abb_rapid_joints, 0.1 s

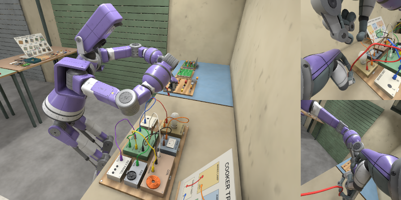R joints 106 37 -55 89 113 -70 -40, 530 -25 286, 5 35 -94, 3 94 35, 13, tips 17 27 107, 17 67 108, 6 43 74, -10 40 66. L joints 121 32 -96 86 110 -42 7, 562 -30 175, -22 -32 -92, -70 71 -8, 0, tips 18 -36 106, 19 -52 108, 7 -45 63, -10 -43 56. Torso joints 401. Base. Camera 395 -999 694, 5 86 -50, 100 -5 1
T_ROB_R: MoveAbsJ [105.5,36.7,-54.6,89.2,113.0,-70.4,-39.5], vmax, fine, tool0;
T_ROB_R: g_MoveTo 13.3;
T_ROB_R: Set_thumb [17.3,26.8,106.8];
T_ROB_R: Set_index [17.2,66.9,108.1];
T_ROB_R: Set_middle [6.5,43.3,74.5];
T_ROB_R: Set_ring [-9.9,39.8,65.8];
T_ROB_L: MoveAbsJ [121.2,31.7,-95.8,86.2,110.2,-41.8,7.0], vmax, fine, tool0;
T_ROB_L: g_MoveTo 0.0;
T_ROB_L: Set_thumb [17.6,-35.9,106.2];
T_ROB_L: Set_index [19.0,-51.9,108.1];
T_ROB_L: Set_middle [6.6,-44.6,63.2];
T_ROB_L: Set_ring [-10.0,-43.3,56.1];
Set_torso [401.3];
Set_base [0.0,0.0,0.0];

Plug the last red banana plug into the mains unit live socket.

T_ROB_R: MoveAbsJ [106.8,38.6,-53.1,90.2,114.1,-71.7,-37.6], vmax, fine, tool0;
T_ROB_R: g_MoveTo 13.2;
T_ROB_R: Set_thumb [17.1,27.0,107.0];
T_ROB_R: Set_index [16.9,66.8,108.0];
T_ROB_R: Set_middle [6.5,43.4,74.7];
T_ROB_R: Set_ring [-9.9,40.2,65.5];
T_ROB_L: MoveAbsJ [121.9,31.7,-96.0,87.5,109.7,-41.7,8.9], vmax, fine, tool0;
T_ROB_L: Set_thumb [17.7,-41.5,103.7];
T_ROB_L: Set_index [19.9,-46.3,105.0];
T_ROB_L: Set_ring [-10.0,-43.4,56.1];
